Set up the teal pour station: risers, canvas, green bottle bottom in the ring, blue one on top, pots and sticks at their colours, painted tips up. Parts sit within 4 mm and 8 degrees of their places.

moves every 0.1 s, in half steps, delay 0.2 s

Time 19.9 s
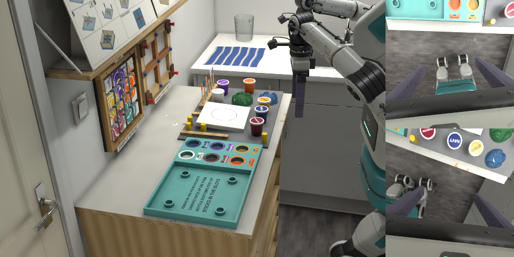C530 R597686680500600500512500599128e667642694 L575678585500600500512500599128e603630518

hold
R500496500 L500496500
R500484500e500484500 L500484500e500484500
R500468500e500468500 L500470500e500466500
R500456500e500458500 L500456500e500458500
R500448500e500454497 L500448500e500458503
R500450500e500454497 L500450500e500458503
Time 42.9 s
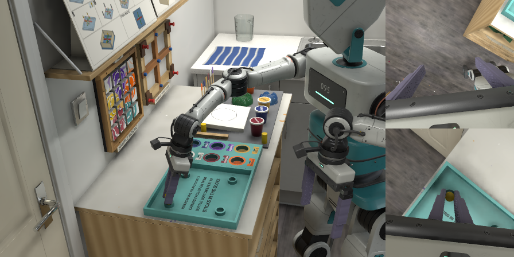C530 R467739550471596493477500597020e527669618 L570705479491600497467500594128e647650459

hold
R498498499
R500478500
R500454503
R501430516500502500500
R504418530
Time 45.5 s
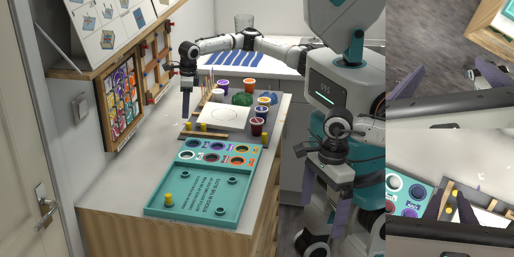C530 R481723666489599499503501600035e550662709 L570705479491600497467500594128e647650459

R500504503
hold
hold
R503524502
R506548502
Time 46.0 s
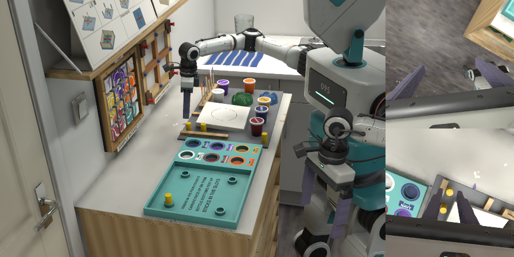C530 R482725669490600500503500600035e551663710 L570705479491600497467500594128e647650459

R506560502
R502556501
R500538500
R500518500500500500464
hold
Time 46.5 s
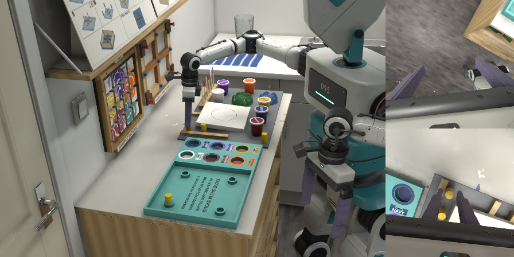C530 R483736670490600500504500600035e552666710 L570705479491600497467500594128e647650459

R500502500
hold
hold
hold
R501496498
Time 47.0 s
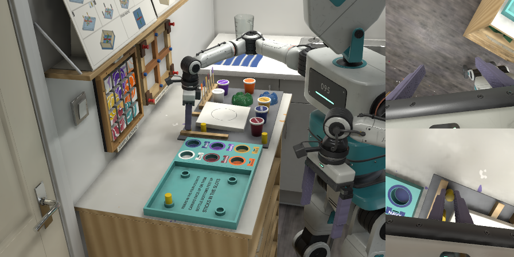C530 R483739670490600501504500600020e552666710 L570705479491600497467500594128e647650459

R500478497
R501456491
R508450461
R513456426e476480478
R520476399500500500500e463484469
R523492384e456492459
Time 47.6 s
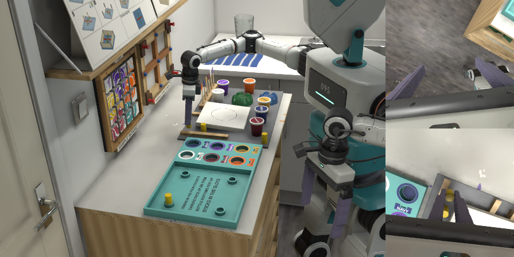C530 R483732668490599500504500600020e551665710 L570705479491600497467500594128e647650459

R525502378e448492446
R523502377
R525502378
R525504378
R525502378e451492414
